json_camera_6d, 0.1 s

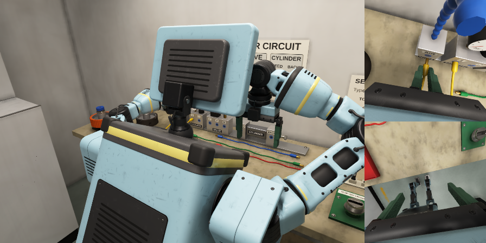R 239 54 792, 7 91 40, 79 20 -59, 110. L -25 -26 1501, 36 62 70, 79 20 -58, 14. Base. Camera 647, -7 -91 -40
{"right": {"position": [0.239, 0.054, 0.792], "rotation": [0.614, -0.354, 0.705, 0.786, 0.195, -0.586], "gripper": 0.110}, "left": {"position": [-0.025, -0.026, 1.501], "rotation": [0.497, -0.760, 0.418, 0.789, 0.195, -0.583], "gripper": 0.014}, "base": [0.000, 0.000, 0.000]}

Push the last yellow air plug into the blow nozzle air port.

{"right": {"position": [0.239, 0.054, 0.792], "rotation": [0.614, -0.354, 0.705, 0.786, 0.195, -0.586], "gripper": 0.110}, "left": {"position": [-0.022, -0.026, 1.505], "rotation": [0.497, -0.761, 0.418, 0.789, 0.195, -0.583], "gripper": 0.000}, "base": [0.000, 0.000, 0.000]}
